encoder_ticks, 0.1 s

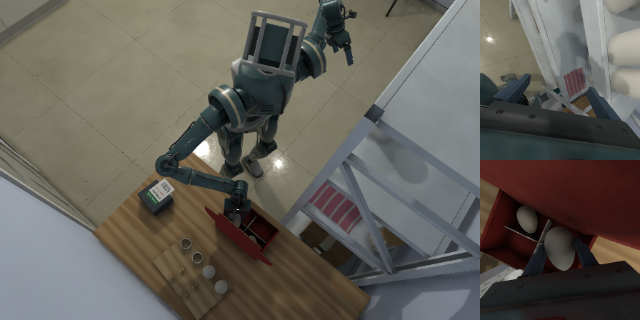R joints 20 75 -37 124 47 -83 82, 387 -392 127, 27 -25 -93, -62 -79 3, 54. L joints 56 133 25 135 146 -100 117, 156 283 536, 51 19 -84, 84 -31 44, 110. Torso joints 503. Base. Camera 624 -672 1671, -27 28 -92, 59 81 7
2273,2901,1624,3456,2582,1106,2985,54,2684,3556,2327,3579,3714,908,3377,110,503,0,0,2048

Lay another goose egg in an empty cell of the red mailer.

2255,2890,1610,3427,2561,1123,2982,49,2685,3556,2327,3579,3714,908,3377,110,503,0,0,2048
